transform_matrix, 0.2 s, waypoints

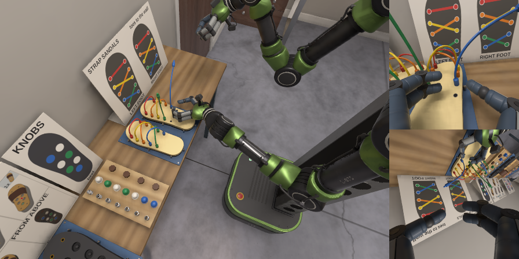R 592 -148 1087, 52 62 -59, -53 77 35, 27, tips 0 -22 129, 12 22 130, -12 21 130. L 607 50 877, 98 5 -17, 1 -98 -22, 40, tips 0 29 130, 12 -28 130, -12 -27 130. Base. Camera 359 503 1586, 16 -46 -87, -93 -37 3
right matrix: -0.676 -0.526 0.516 0.592 -0.129 0.774 0.620 -0.148 -0.725 0.353 -0.591 1.087; gripper: 0.027; thumb: 0.000 -0.022 0.129; index: 0.012 0.022 0.130; middle: -0.012 0.021 0.130
left matrix: 0.174 0.012 0.985 0.607 -0.215 -0.975 0.050 0.050 0.961 -0.221 -0.167 0.877; gripper: 0.040; thumb: 0.000 0.029 0.130; index: 0.012 -0.028 0.130; middle: -0.012 -0.027 0.130
base: 0.000 0.000 0.000

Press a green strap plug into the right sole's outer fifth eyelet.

right matrix: -0.676 -0.526 0.516 0.591 -0.129 0.773 0.621 -0.148 -0.725 0.353 -0.591 1.087; index: 0.012 0.022 0.131
left matrix: 0.230 0.010 0.973 0.582 -0.122 -0.992 0.040 0.052 0.965 -0.128 -0.227 0.892; middle: -0.012 -0.027 0.131
